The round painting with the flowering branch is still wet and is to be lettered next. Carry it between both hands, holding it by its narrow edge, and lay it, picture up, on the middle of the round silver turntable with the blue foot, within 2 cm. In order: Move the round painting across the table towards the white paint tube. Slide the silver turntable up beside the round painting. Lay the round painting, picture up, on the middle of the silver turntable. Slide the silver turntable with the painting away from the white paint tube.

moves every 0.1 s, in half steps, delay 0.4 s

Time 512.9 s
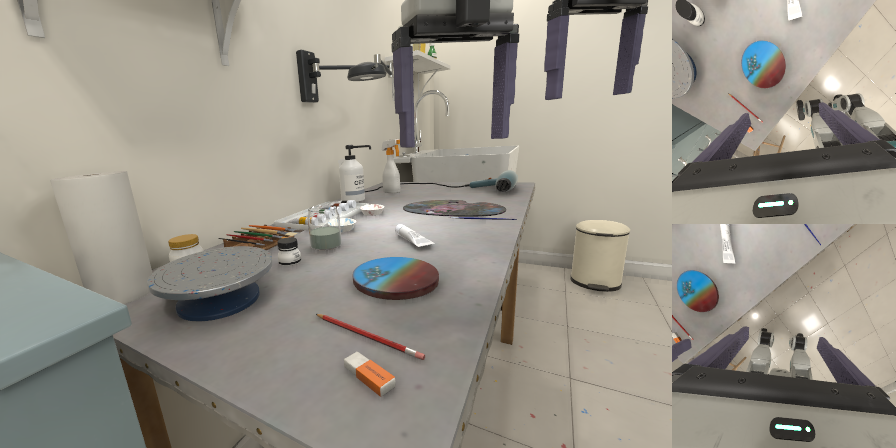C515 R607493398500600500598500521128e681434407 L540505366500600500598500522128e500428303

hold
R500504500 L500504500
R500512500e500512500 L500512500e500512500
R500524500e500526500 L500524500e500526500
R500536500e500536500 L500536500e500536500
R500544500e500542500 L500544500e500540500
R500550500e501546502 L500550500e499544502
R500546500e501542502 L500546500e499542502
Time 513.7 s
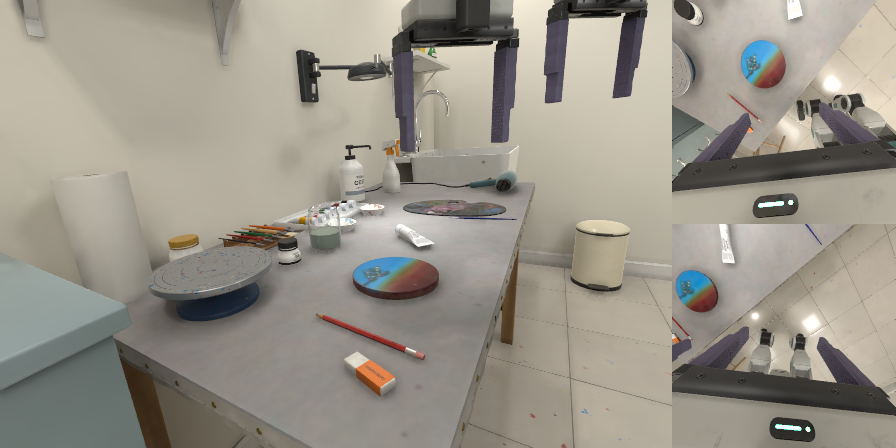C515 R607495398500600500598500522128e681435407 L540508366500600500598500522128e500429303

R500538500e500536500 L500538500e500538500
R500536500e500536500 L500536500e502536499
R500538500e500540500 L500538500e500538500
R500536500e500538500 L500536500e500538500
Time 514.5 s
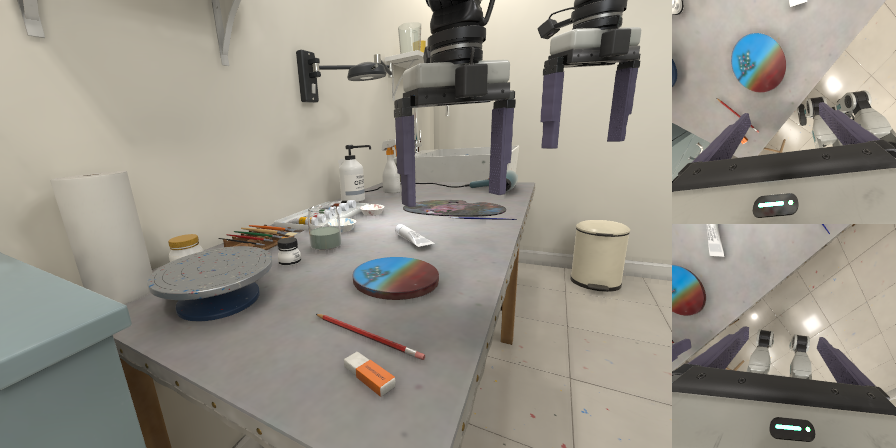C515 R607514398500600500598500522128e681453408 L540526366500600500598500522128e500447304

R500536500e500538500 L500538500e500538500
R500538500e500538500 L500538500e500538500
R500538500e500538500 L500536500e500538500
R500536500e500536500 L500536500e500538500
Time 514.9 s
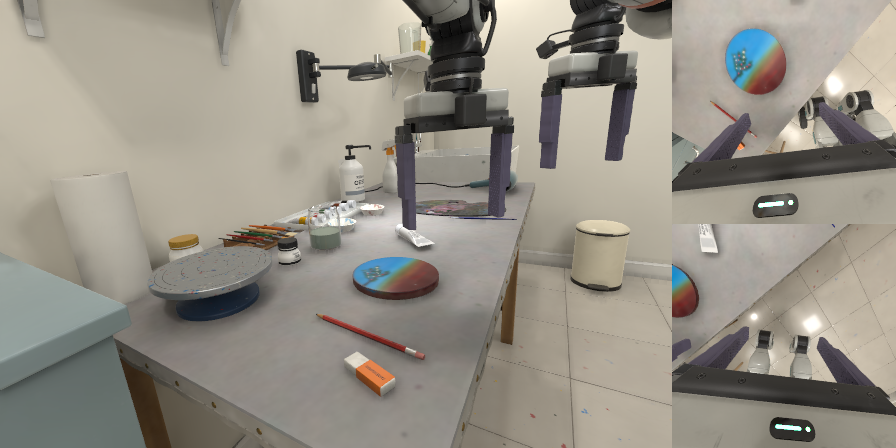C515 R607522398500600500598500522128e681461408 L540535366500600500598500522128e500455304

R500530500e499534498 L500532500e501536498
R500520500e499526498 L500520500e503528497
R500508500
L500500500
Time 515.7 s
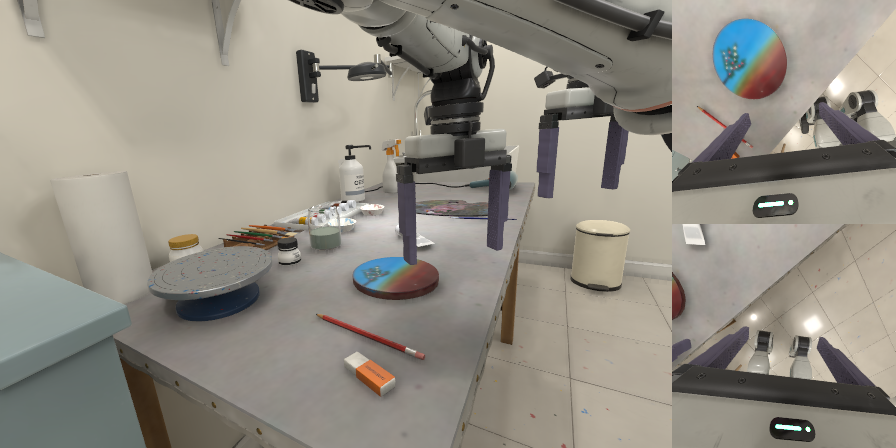C515 R607534398500600500598500521128e681475407 L540546366500600500598500522128e500470303

R481504499498502509489 L489502505500486500500
R466508497499504517500 L478504509499476498500
R449512498498506523478 L468504513499466498500
R436514496498508530500 L463506515500458500500
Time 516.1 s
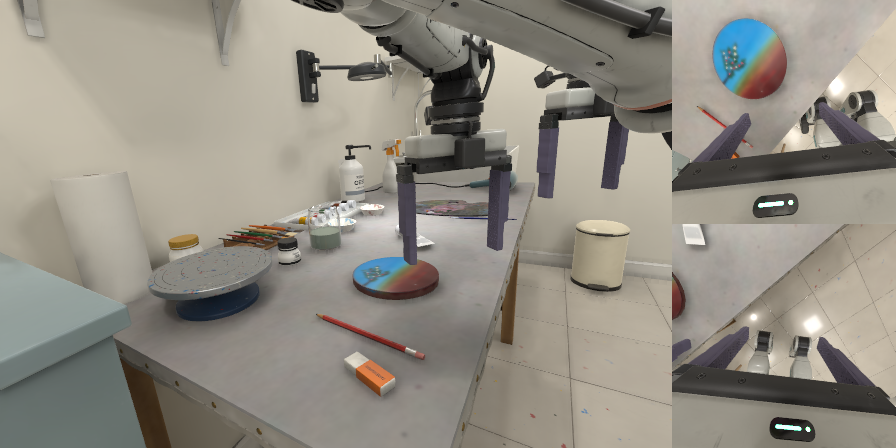C515 R607534398500600500598500522128e681475407 L540547366500600500598500522128e500470303

R428516496497508534489 L457506517498452501500
R426516497498508536500 L455504517499450498500
R427514498498508536489 L453506518499450498500
R426512497496508537500 L453506518499450498500
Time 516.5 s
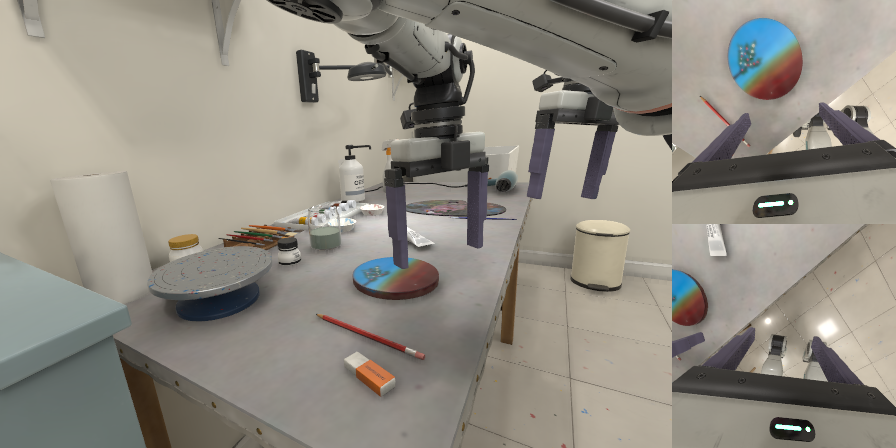C515 R598536398485599499597515518106e682478408 L534547369501600500590499543128e500471302

R426512497496508537489 L456506519498450501500
R429512498498508536500 L456506519498450501500
R429512498498508536488 L456506519500450500500
R427512498496508537500 L455506517499450498500
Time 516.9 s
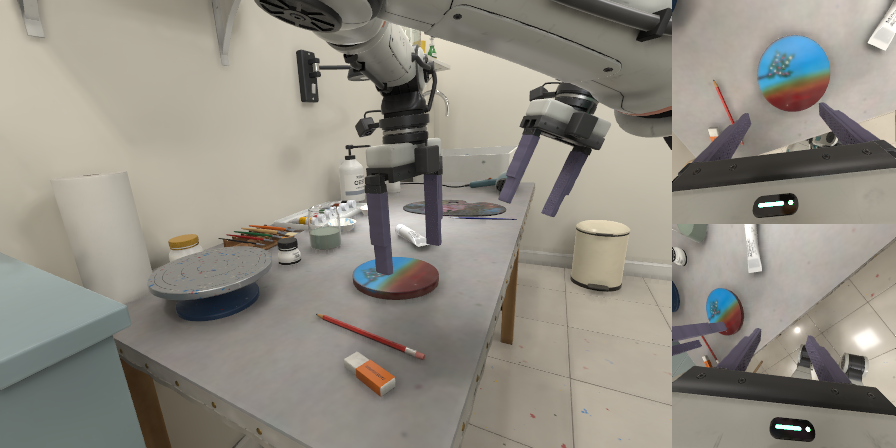C515 R581539397460591499591540512084e682485410 L524549373503600499567499574128e499473302

R429512498498508536489 L455506517499450498500
R429510498498508536500 L454506520500452500500
R430510495498508536492 L456506519500452500500
R437518498497508532500 L463512517500456500500
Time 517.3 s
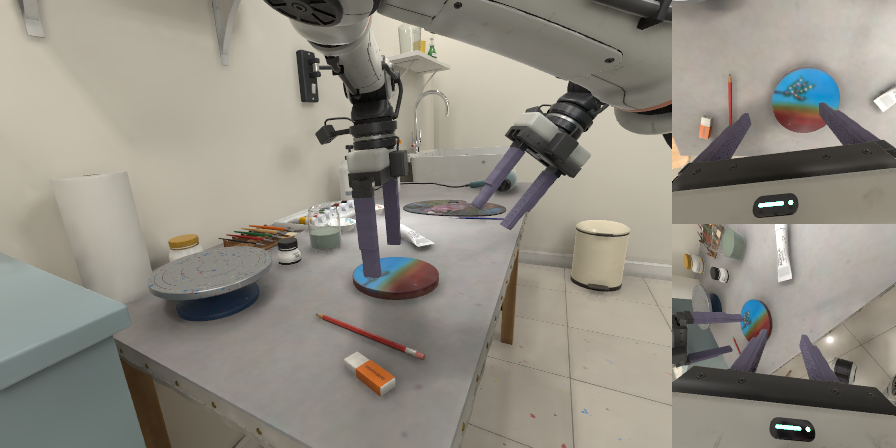C515 R565542396436577500577564505061e682495411 L514550377504600500534499594128e500471304

R447524497497506526500 L471520515500464500500
R460530499499504519500 L484528511500476500500
R473532500501504512500 L494530508500486500500
R485526498 L499524504500494500500
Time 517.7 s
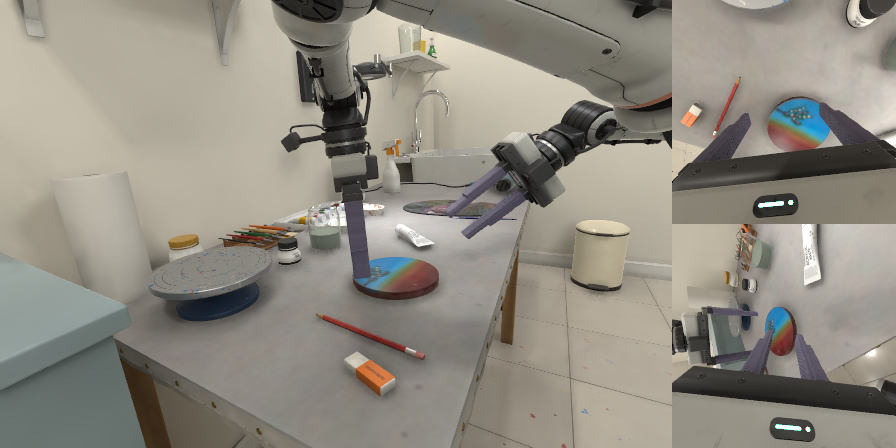C515 R549544395418558503558582500042e678507410 L504551381505600501496500600128e500470306

R491518498499500502497 L502518501500498500500
R498510501 L504510501
hold
R500500500
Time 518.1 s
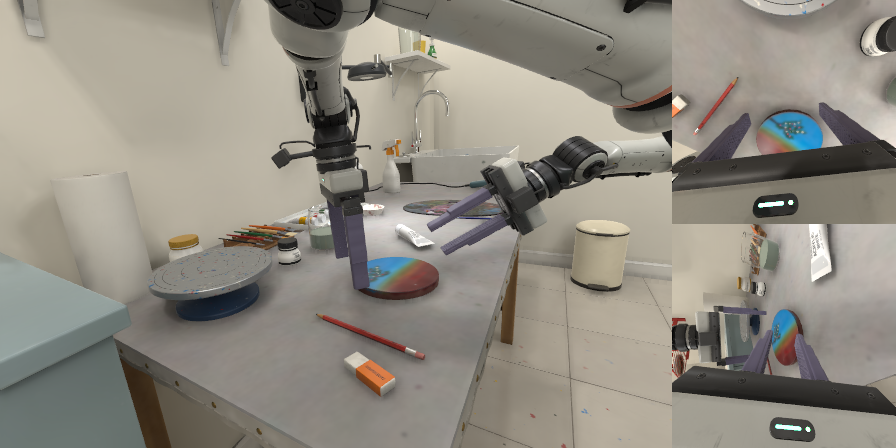C515 R542550395412548505548588498042e675521407 L501557383505600501480500598128e500470310

hold
hold
hold
R498506499 L502506501
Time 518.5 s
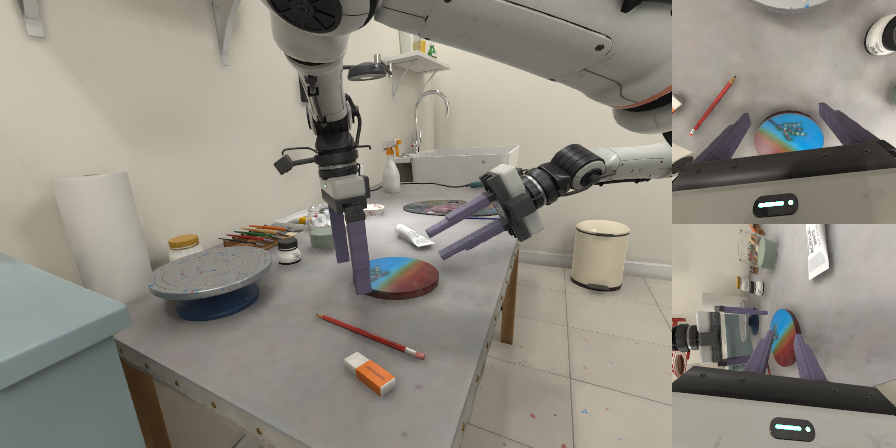C515 R541552395412547504547588497039e674523406 L502559383505600501479500598128e500470311

R496514499 L507512502
R494520500501502498500 L511518501
R493522498 L513520500
R495520497500500500500 L508520500
R498516501 L502516501
R500510500 L501510502
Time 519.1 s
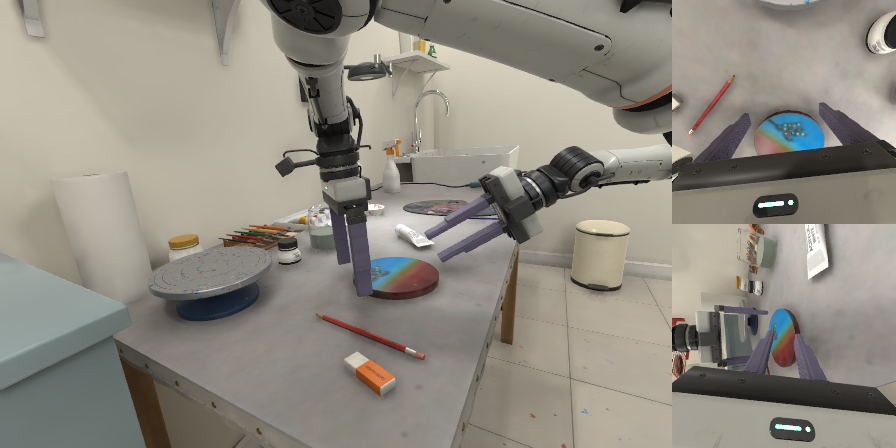C515 R540554395412547504547588497039e674524406 L502560383505600501479500598128e500470311

R500510500 L501506502
L500508500
hold
hold
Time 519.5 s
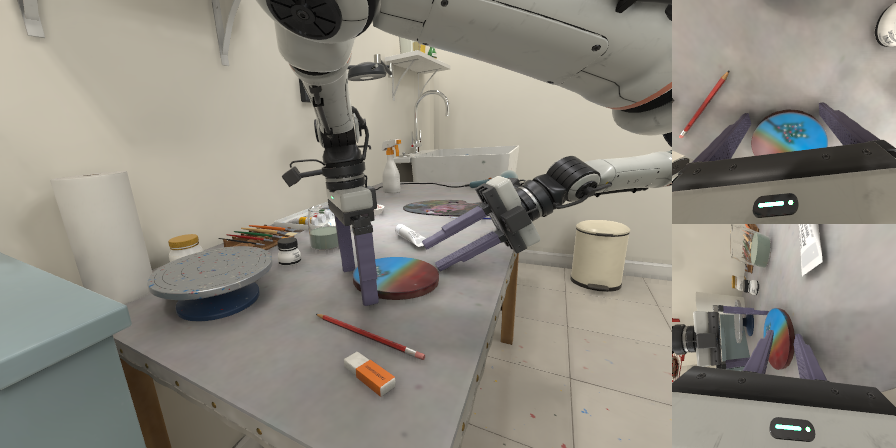C515 R539558394412547505547588497039e672526404 L504565383505600501479500598128e500471313

R496506499 L507504502
R487502498 L520498505
R482500495 L525496507
R484500496 L516496504
R489500499 L509498502
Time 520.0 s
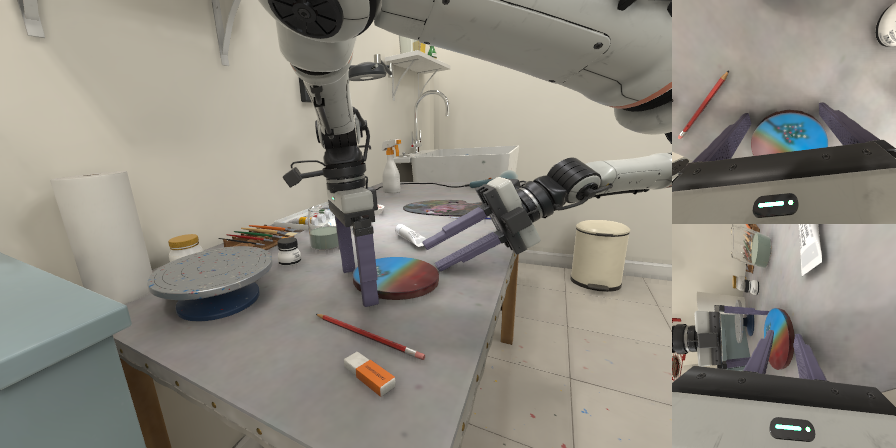C515 R539558394412546505546589498038e673527404 L504565383505600501479500598128e500471313

R491500496 L513498502
R490496493 L512496505
R489490491 L512490505
R487482491 L514484504
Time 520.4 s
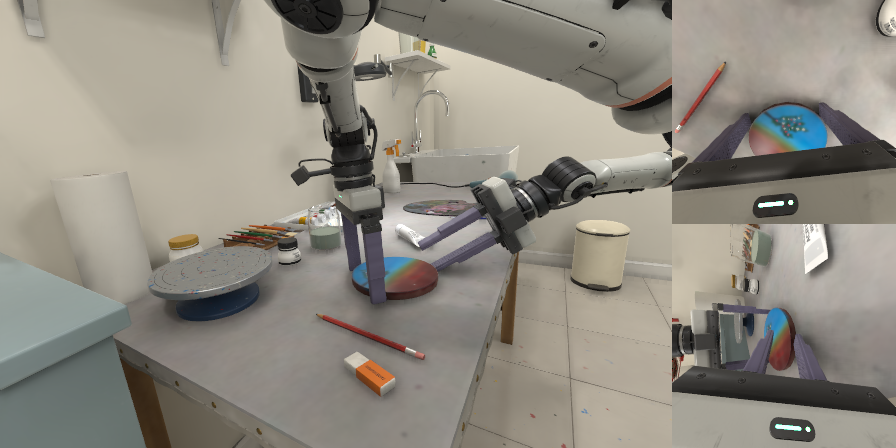C515 R537558394412548505548588497039e670526404 L507564384505600501479500598128e501470314

R487472491 L514478504
R486470489 L514478504
R486474489 L513480502503500495500
R486478489 L514486504
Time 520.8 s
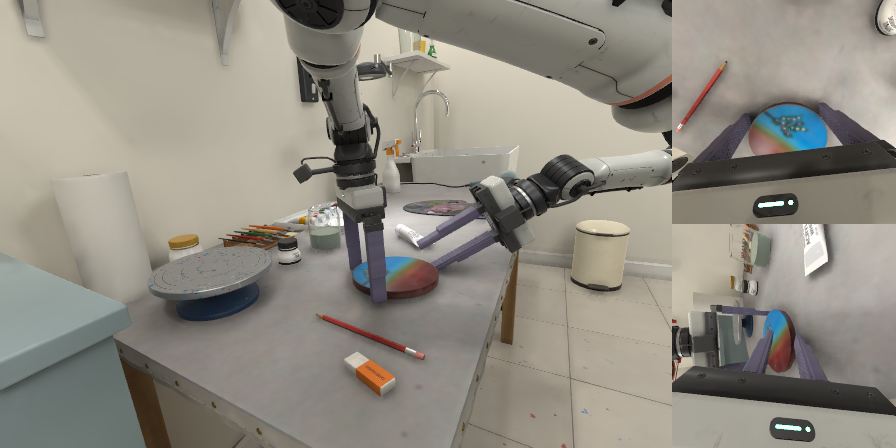C515 R537558394413549506549587497040e670525404 L508564384503600500480501598128e501469314

hold
hold
hold
R495492491 L523498506
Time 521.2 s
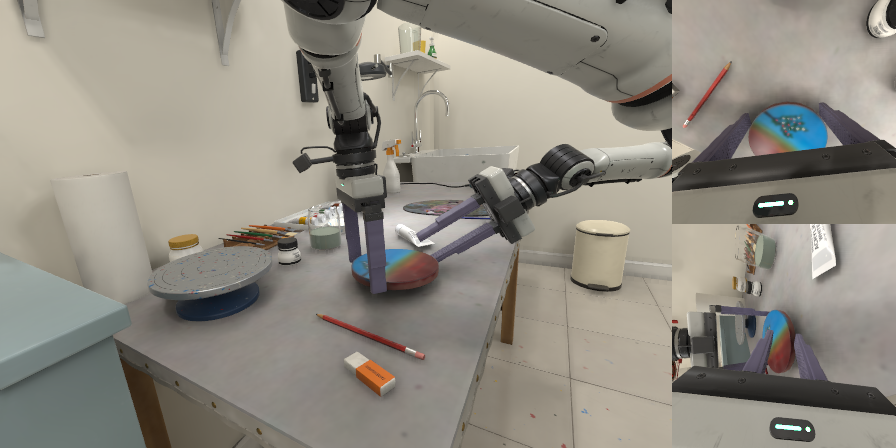C515 R537553395413549506549587498040e669522405 L508559384503600500480500598128e501468313

R507490494 L534496509
R521490500 L550496515
R535490506 L564496519
R546490509 L575496522
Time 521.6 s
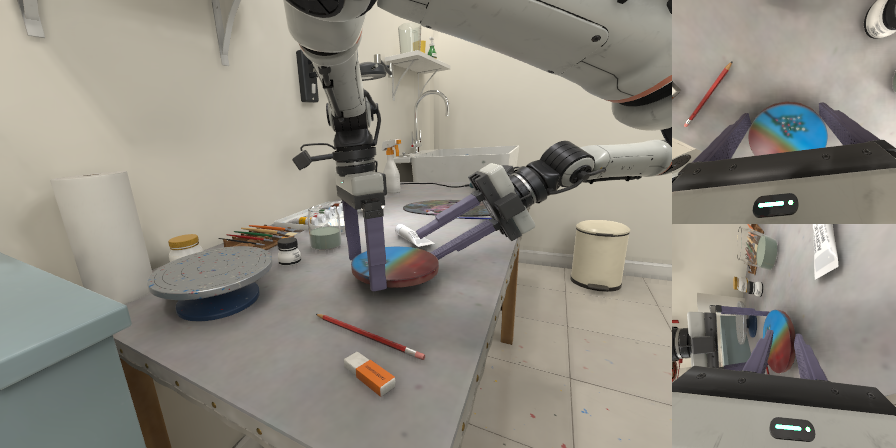C515 R537553395413550506549587498040e669522405 L508559384503600500480500598128e501467313

R553492510 L580498525
R546498507 L573504522
R535504504 L562510519
R519512501 L548516515
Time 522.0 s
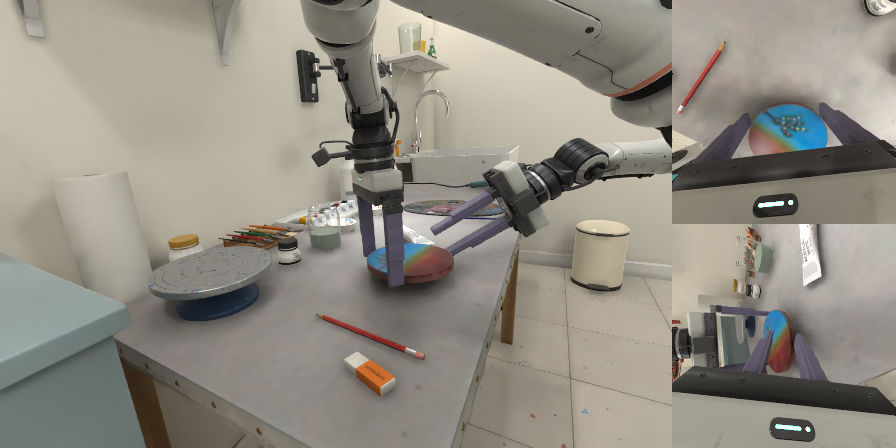C515 R546552397413550506549587498040e676521407 L517558387503600500479500598128e503464317

R508516498 L535518513
R498514494 L526516509
R491508492 L519512507
R489504491 L516506506
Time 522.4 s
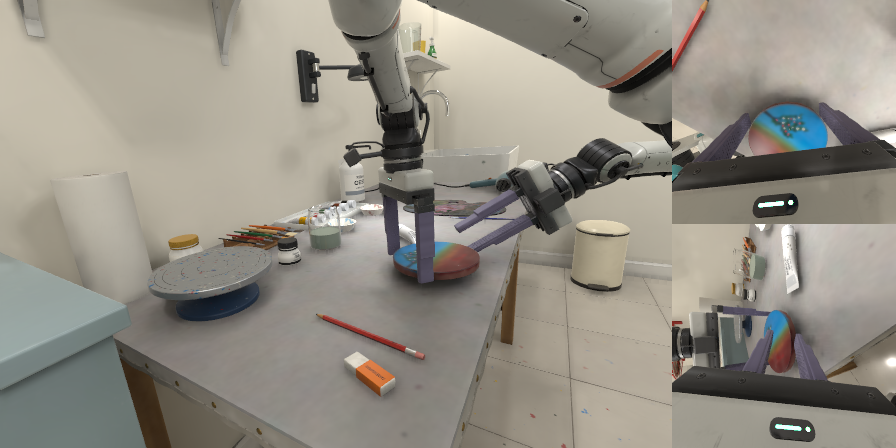C515 R557553401413549506549587498040e689521408 L529560390502600500480500598128e507460325

L514502504
R486496489
R486496489 L514500504
hold
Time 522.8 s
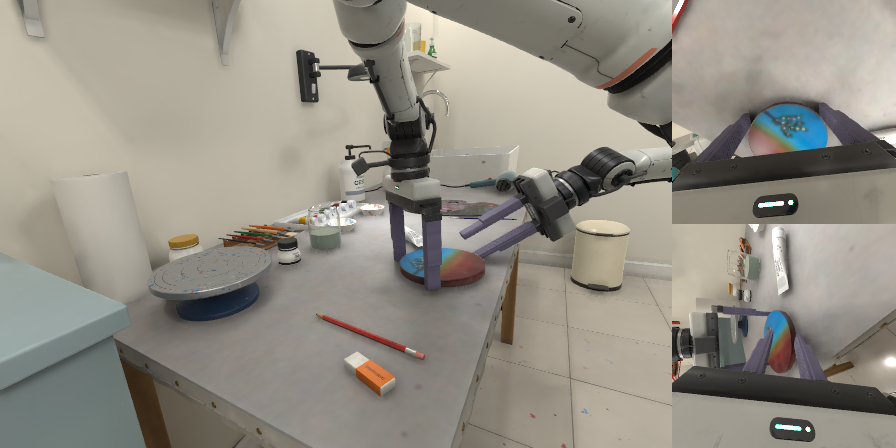C515 R560557402413549506549587498040e693523408 L531564391503600500480500598128e508460329

hold
R491494490 L512500505
R493494492 L507498504
R500490494 L499494502
R510486497499498504500 L489488499
R515480502 L478476496500498500500
R518474503 L465464494499500502500
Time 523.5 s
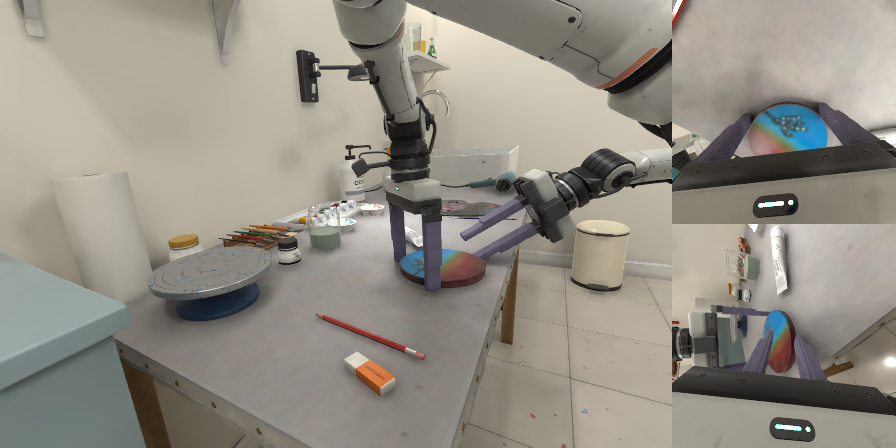C515 R560558401413549506549587498040e693524407 L531564391503600500480500598128e508460329

R513478502 L444456493500502506500
R507486502 L424452491499502511500
L410454491498502515500
L404454491497502518500
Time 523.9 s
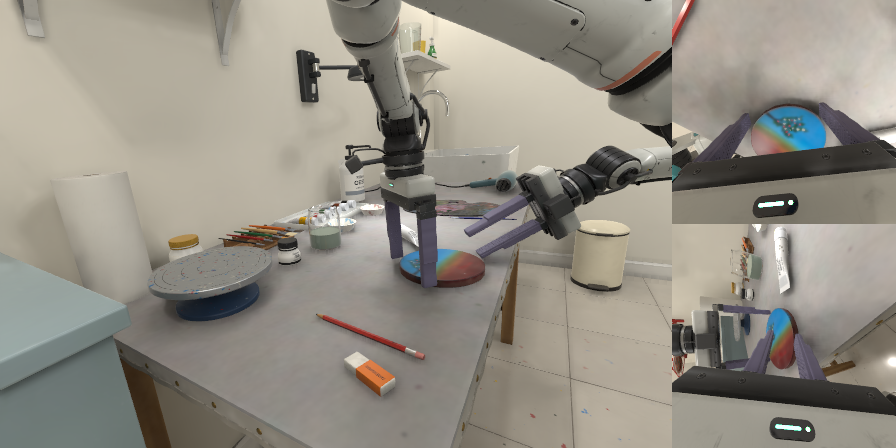C515 R562555401412548505548588498039e695523408 L528561391504600501479500598128e507461325

L401456489497502518500
L400458487497504518500
L399466488495504518500
L397476488495504520500
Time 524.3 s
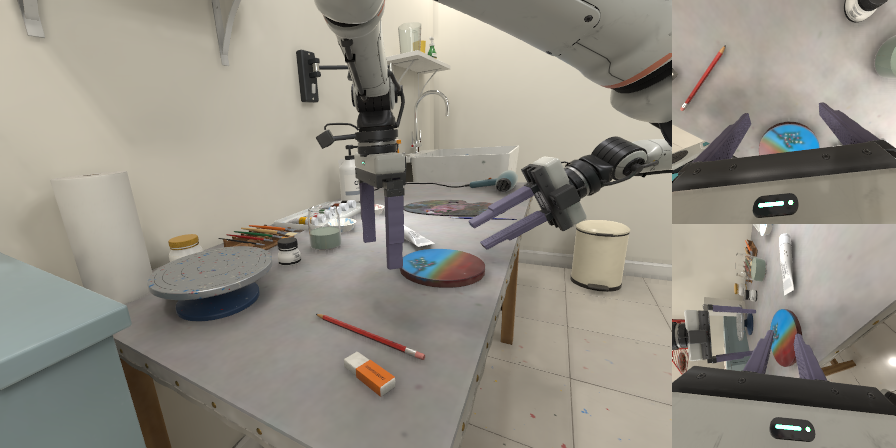C515 R564552401412547505547588498039e697520408 L513551389497600501481499598128e505460318

L395490489497502520500
L393498490497502520500
L390502488495504520500
L390502488497504520500
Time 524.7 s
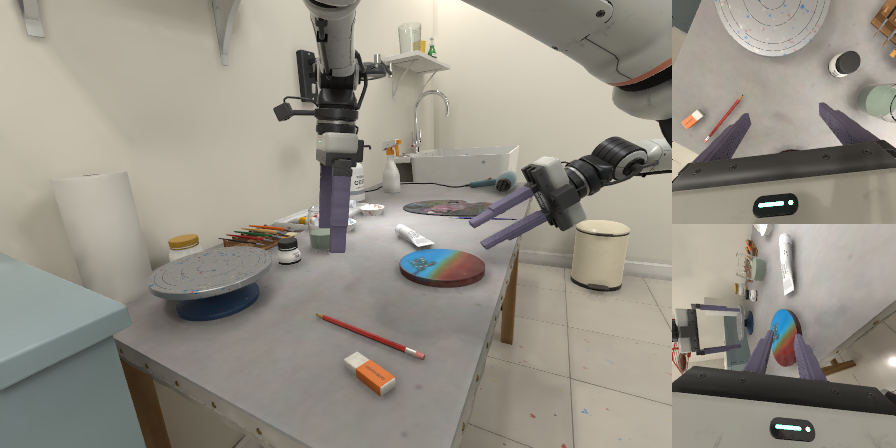C515 R564552401412547505547588498039e697520408 L493543387486599499483498599128e505460314

L390502488497504520500
L391502490497504520500
L391500490498504521500
L393500490498504521500
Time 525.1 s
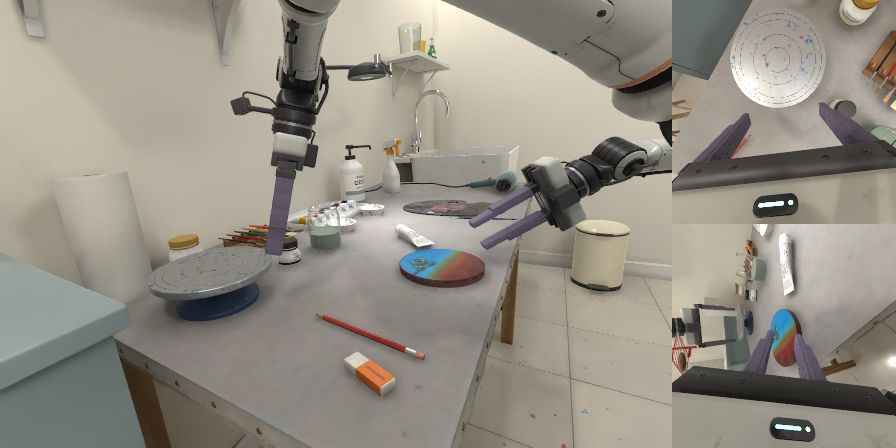C515 R564552401412547505547588498039e697520408 L470541385473596497486499599128e504461315

L397500490499504519500
L404500493499504517500
L428500496498502515500
L454500499
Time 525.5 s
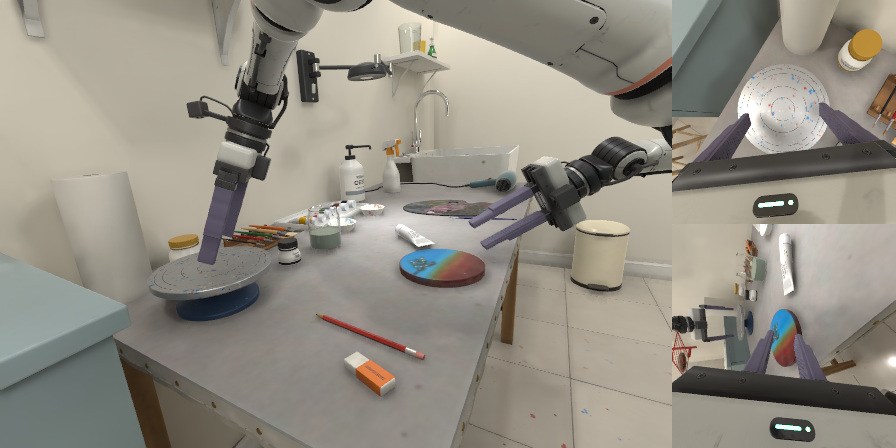C515 R564552401412547505547588498039e697520408 L442541382458591496489500599128e503465318

L478498502502502506500
L494500502
hold
hold
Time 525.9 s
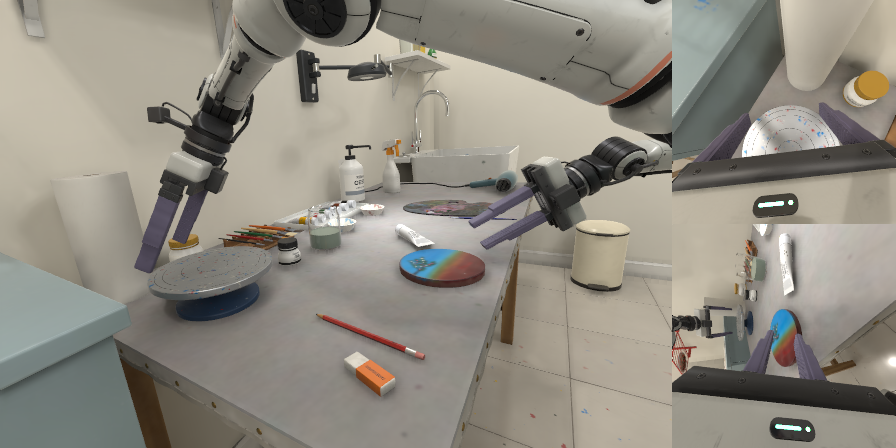C515 R563552401412547505547588498039e697520408 L422541379448585495491500600128e502469324

L491502498
L482504497
L480514495
L480526495498498501500
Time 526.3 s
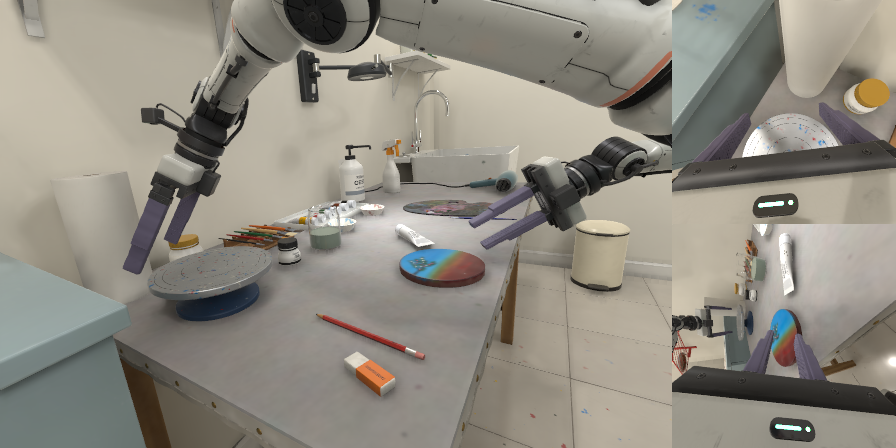C515 R564552401412547505547588498039e697520408 L420541379446584496492500600128e502470324

L487536498
L498540501
L511532501
L521522502
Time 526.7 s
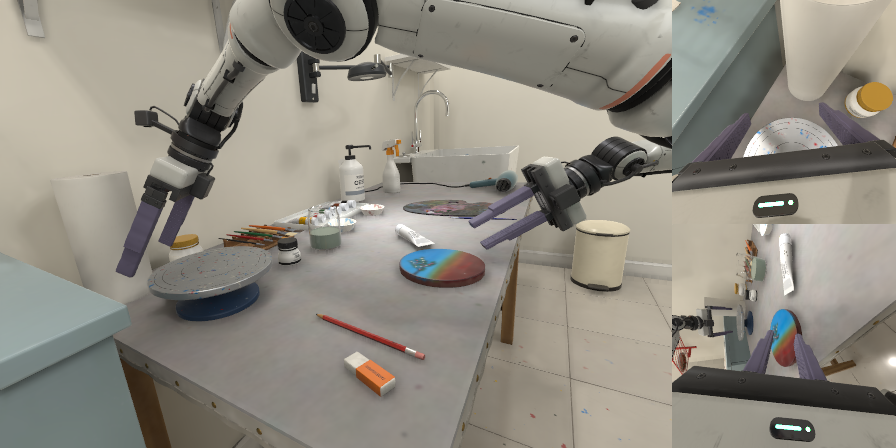C515 R564552401412547505547588498039e697520408 L417542379446584496492500600128e502472325

L534510503
L547504503e500484473
Re501492502 L561502503
L579504506
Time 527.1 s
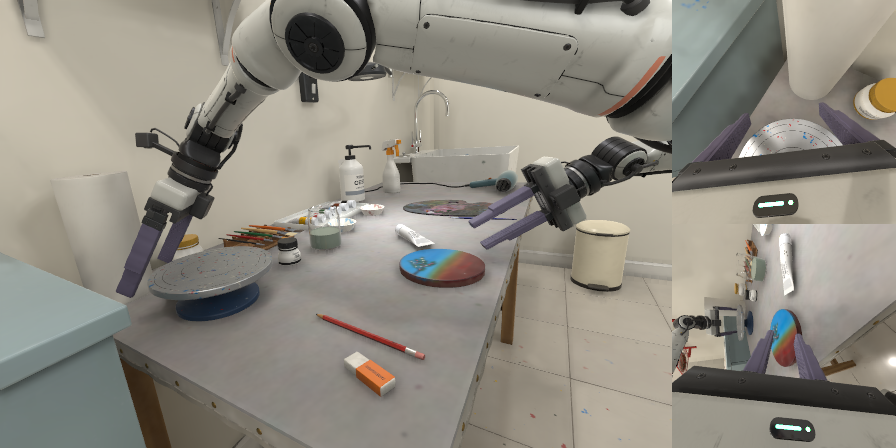C515 R563552401412547505547588498039e697520408 L416550378445584495491500600128e501475328

L578504509
L577504507
L579504506
L581504506
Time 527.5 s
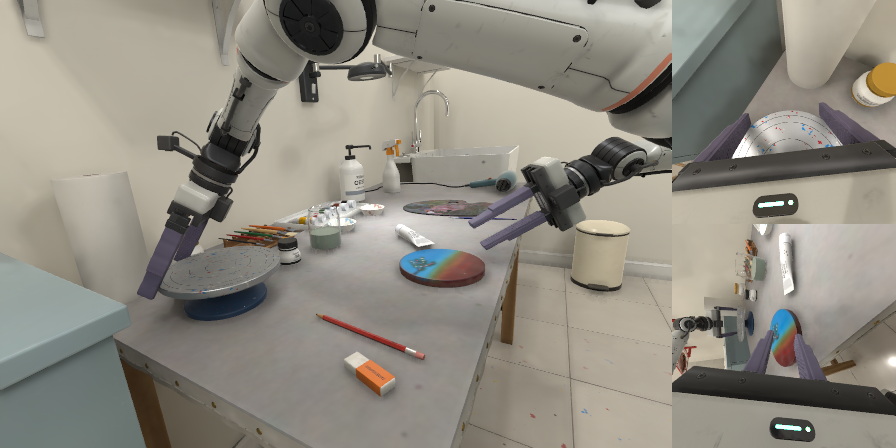C515 R563552401412547505547588498039e697520408 L424551379444583495491500600128e501471323

L579504506
L579504506
L579504506
L579504506
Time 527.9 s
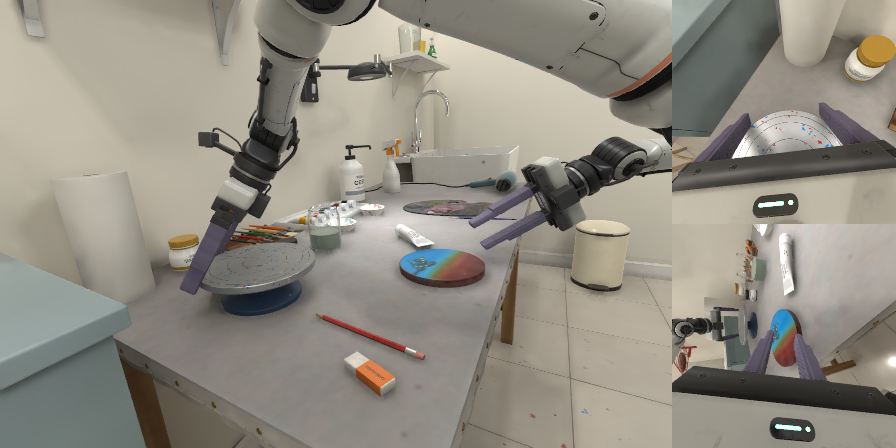C515 R563552401412547505547588498039e697519408 L440551381444583496492500600128e503465319

L579506508
L579506508
L577506507
L572506504
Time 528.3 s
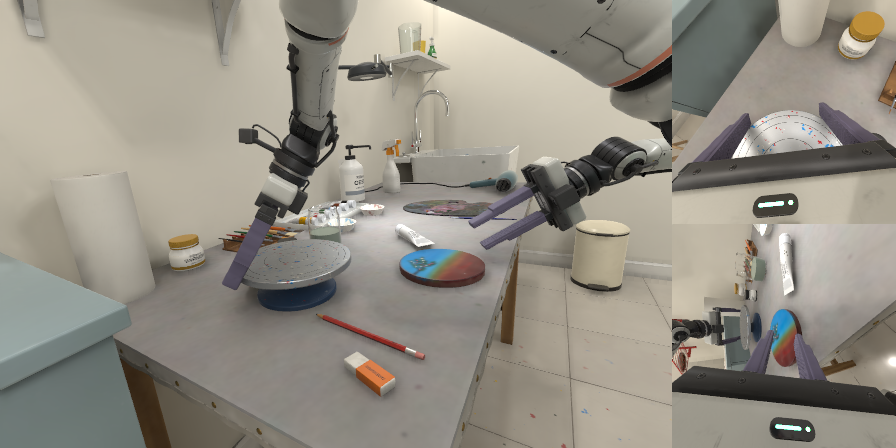C515 R563552401412547505547588498039e697519408 L455551382444583496492499600128e505460319

L557506502
L540506503
L523506502
hold
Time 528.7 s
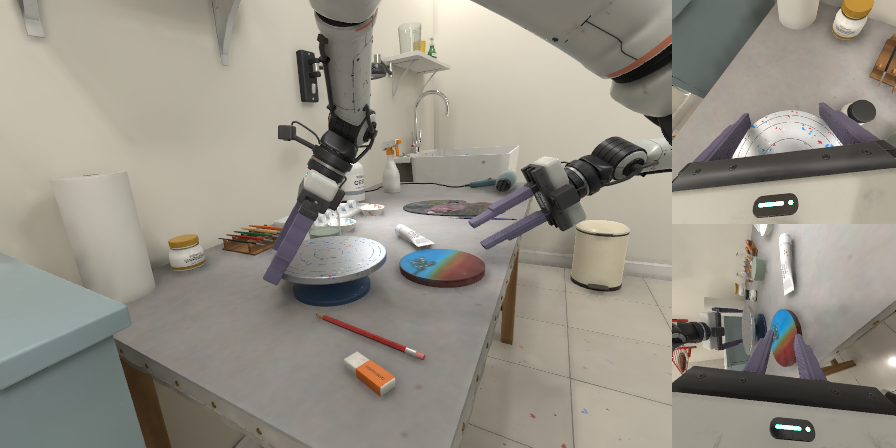C515 R563552401412547505547588498039e697519408 L470551383444583496492499600128e508456322

hold
L506504500
L502498499
L498484499
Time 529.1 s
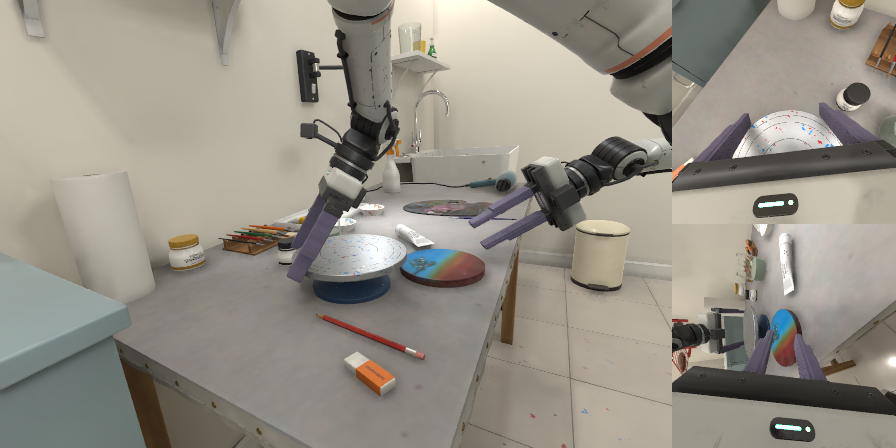C515 R563552401412547505547588498039e697519408 L477551384444583496491499600128e510454324

L498470499499500498500
L511462501500500494500
L530462504500498487500
L557472508503496480500
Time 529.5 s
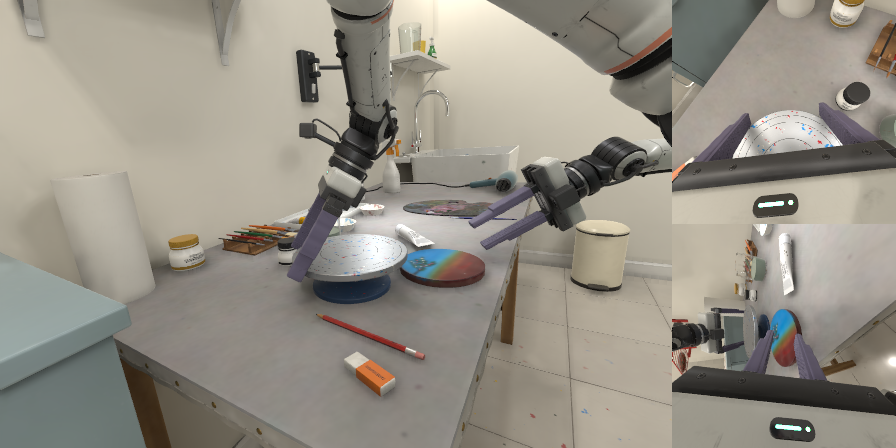C515 R563552401412547505547588498039e697519408 L477551384445583496492500600128e510454323

L579488512503494474500
L589498514503494468500
L596504516504494465500
L600504515506492465500
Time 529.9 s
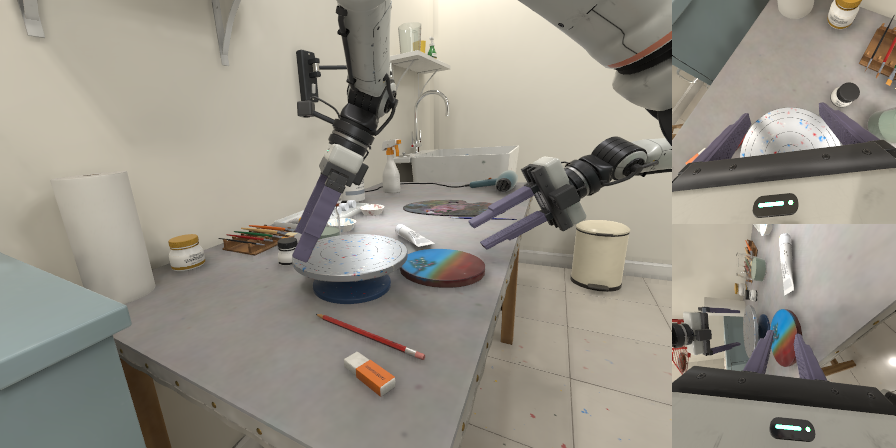C515 R564552401412547505547588498039e697519408 L482543384451587496491500600128e511452319

L600504515506492463500
L596504516506494463500
L590506515505494467500
L572510512503496474500
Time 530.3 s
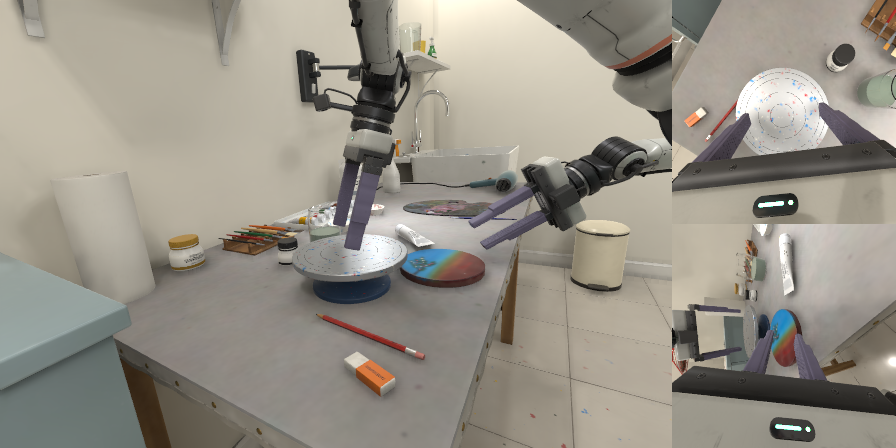C515 R563552401412547505547588498039e697519408 L502542387473596497486499599128e511453319

L550514508503496480500
L526514505
L509512502501500496500
hold
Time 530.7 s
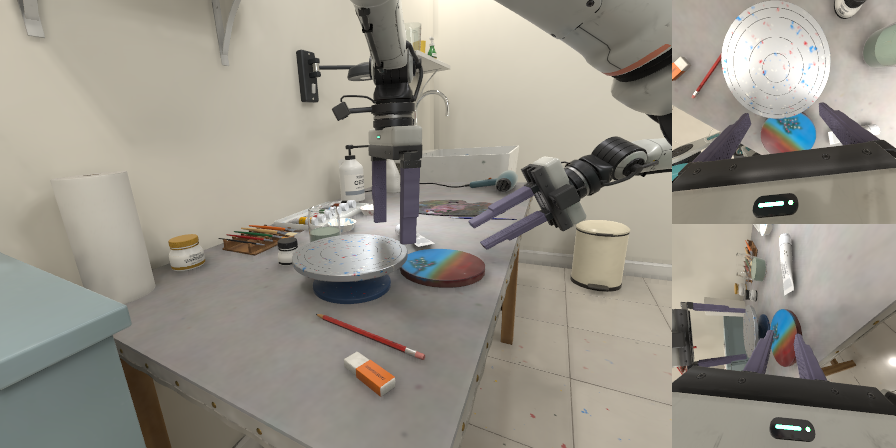C515 R564552401412547505547588498039e697519408 L523543390498600500481500598128e509455320

hold
hold
R500502500 L499512498
L499528498
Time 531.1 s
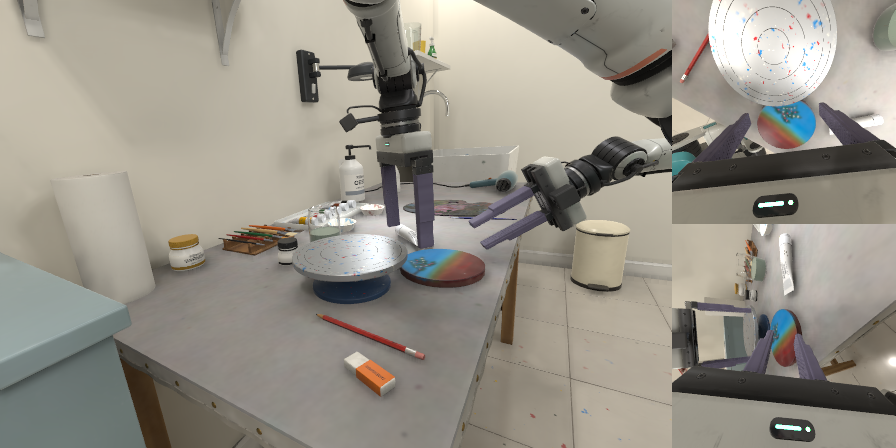C515 R564552401412547505547588498039e697519408 L528546391505600501480500598128e508457321

R499504498 L497544497
R499508498 L497552497
R498510499 L499552496
R498514499 L499548498
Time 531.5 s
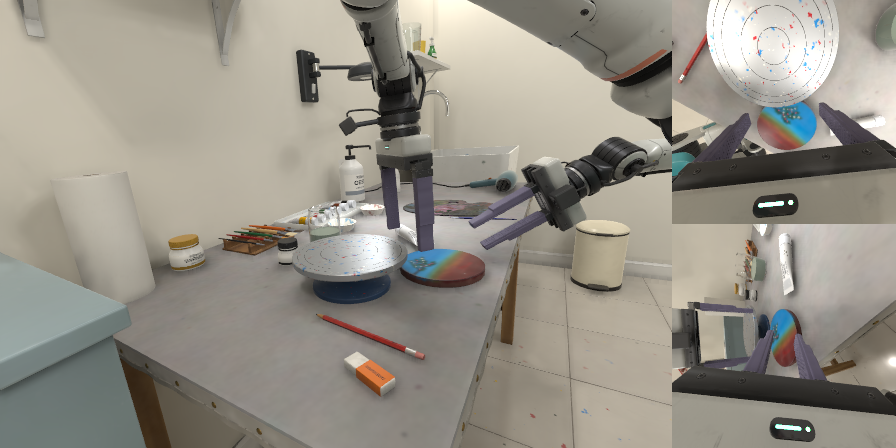C515 R564552401412547505547588498039e697520408 L528548391505600501480500598128e508457321

R498518499 L500536500
R496520499 L500526500
R496514499 L500516500
R498508501 L500508500
